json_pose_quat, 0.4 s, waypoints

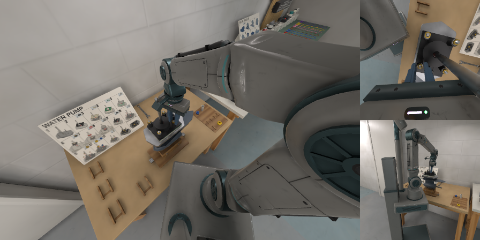R 287 234 312, -11 4 -99, 36 93 0, 19. Base. Head 9 55. Camera -5 161 739, 57 9 -82, 15 -99 0
{"arm": {"position": [0.287, 0.234, 0.312], "rotation": [0.055, -0.181, -0.982, -0.010], "gripper": 0.019}, "base": [0.000, 0.000, 0.000], "head": [0.153, 0.958]}

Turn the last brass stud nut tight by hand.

{"arm": {"rotation": [0.054, -0.278, -0.959, -0.015], "gripper": 0.009}}
